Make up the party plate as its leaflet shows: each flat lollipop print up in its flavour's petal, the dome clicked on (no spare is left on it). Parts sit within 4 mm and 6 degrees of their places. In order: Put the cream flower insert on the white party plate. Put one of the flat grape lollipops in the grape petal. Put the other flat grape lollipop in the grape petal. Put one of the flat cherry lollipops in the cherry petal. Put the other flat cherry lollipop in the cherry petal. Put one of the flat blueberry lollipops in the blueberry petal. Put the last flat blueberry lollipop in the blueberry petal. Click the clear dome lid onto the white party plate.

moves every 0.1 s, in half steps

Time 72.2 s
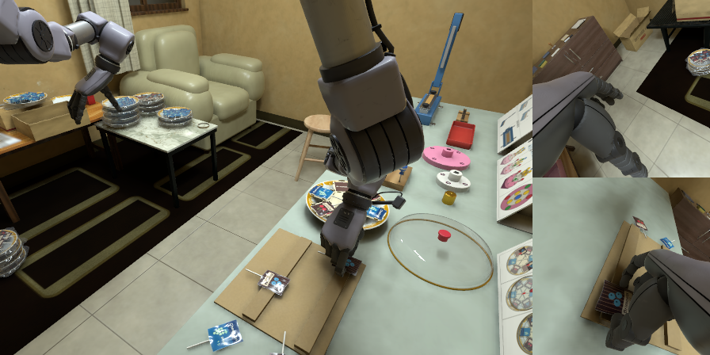C532 R548638376507600501437506422025t515519608i523574609m505544569r489541562l473538556e534541338 L375590476502600508585494553096t515512623i526395624m505394625r484394622l460398603e386526405

R512446525500524500500
R515438541500540502500t501502500i500497500
R518442558500556504500
R519454570498570504500
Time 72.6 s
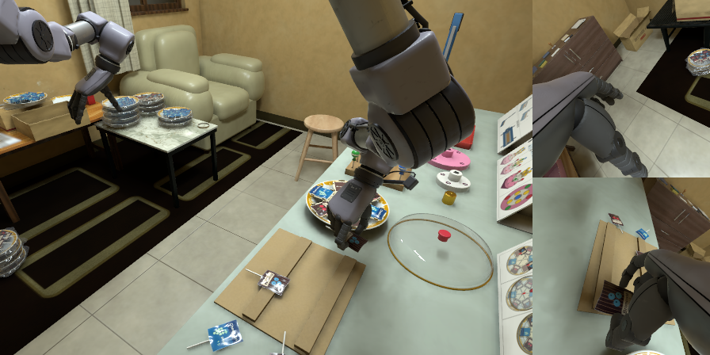C532 R551625385507600499418505443025t516519608i523573610m505544569r489541561l473539555e546533337 L375590476502600508585494553096t515512623i526395624m505394625r484394622l460398603e386526405

R522470580498578504500t500502500
R524484582500580504500i500499500l500500501
R524500576500576504500m500500501r500500501l500499501
R523512566502566504500t500501500m500500502r500499502l500499502
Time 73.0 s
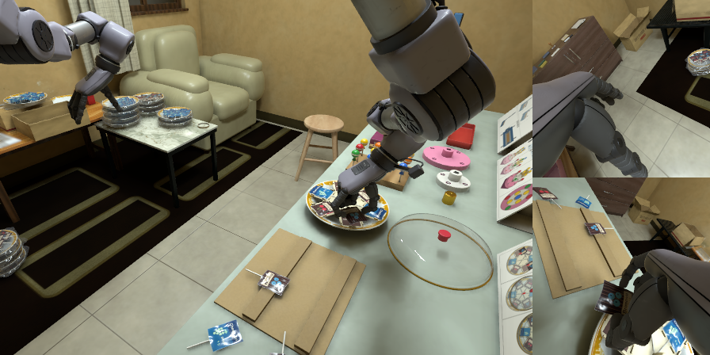C532 R555621401503600494400503496025t515519608i523573610m505544569r489541561l473538556e553529346 L375590476502600508585494553096t515512623i526395624m505394625r484394622l460398603e386526405

R516516549502548504500
R510516531502530502500m500500502
R503510514502514500500r500500501l500500501
R502504504
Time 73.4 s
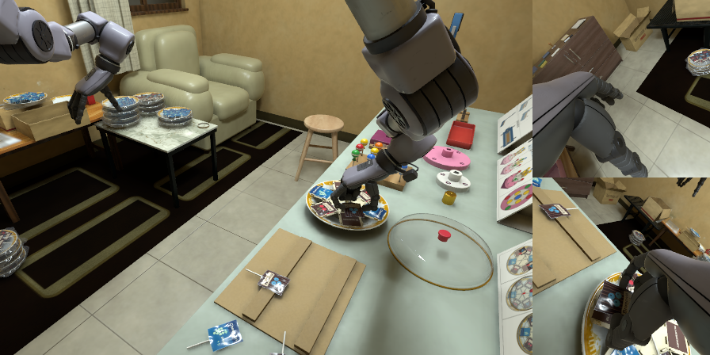C532 R557624409500600495402501521025t515519608i523573610m505543572r489540563l473538557e552530351 L375590476502600508585494553096t515512623i526395624m505394625r484394622l460398603e386526405

Rm500500501r500500501
Rr500500501
R500502500l500500501
R502506500500502502500
R504514502
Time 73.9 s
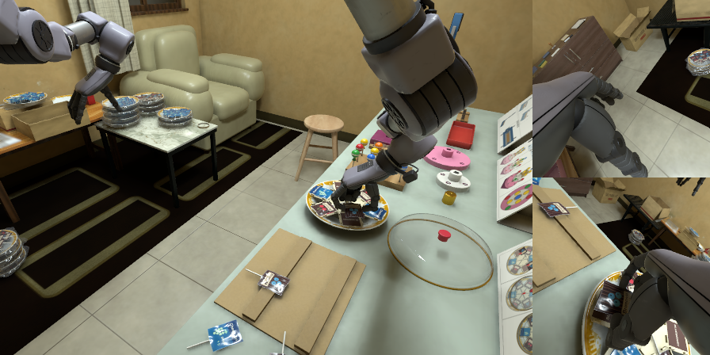C532 R558625409499600495402500522025t515519608i523573610m505543573r489540565l473538559e552530352 L375590476502600508585494553096t515512623i526395624m505394625r484394622l460398603e386526405

R504522502500502504500
R500528502500502504500
R500528502
R500522502
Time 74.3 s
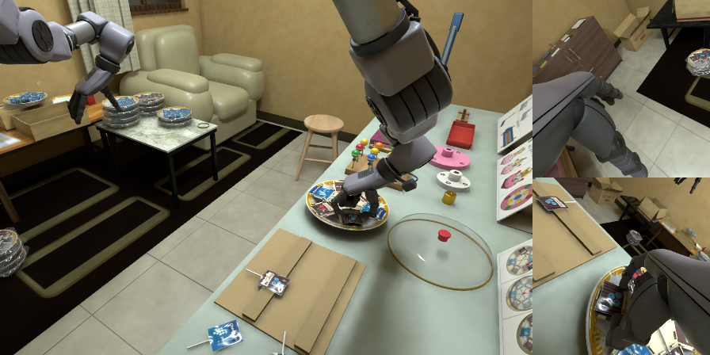C532 R558630409497600495403498523025t515519608i523573610m505543573r489540565l473538559e548533358 L375590476502600508585494553096t515512623i526395624m505394625r484394622l460398603e386526405

R498514502498500500500
R498508500
hold
hold
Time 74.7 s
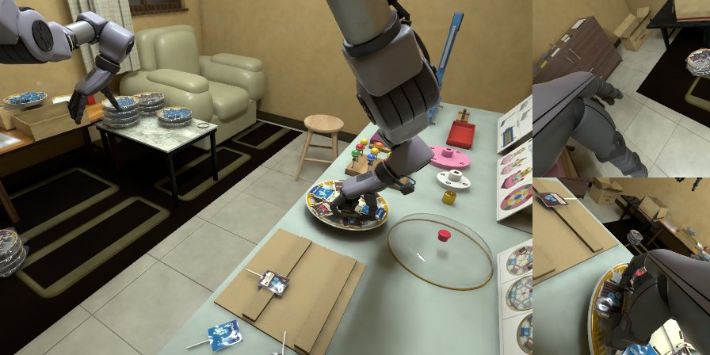C532 R558632409497600494403498523025t515519608i523573610m505543573r489540565l473538559e546533361 L375590476502600508585494553096t515512623i526395624m505394625r484394622l460398603e386526405

hold
Rr500500501
Rt500499500i500501500m500500501
Rt500498500i500503500
Rt500497500i500504500m500500501r500500501l500500501
Rt500497500m500500501
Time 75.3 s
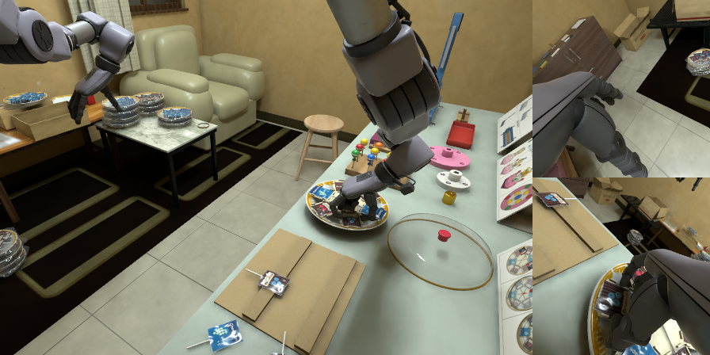C532 R558632409497600494403498523028t515517608i524576610m505543574r489540566l473538559e546533361 L375590476502600508585494553096t515512623i526395624m505394625r484394622l460398603e386526405

hold
hold
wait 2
R502494500
R500486498
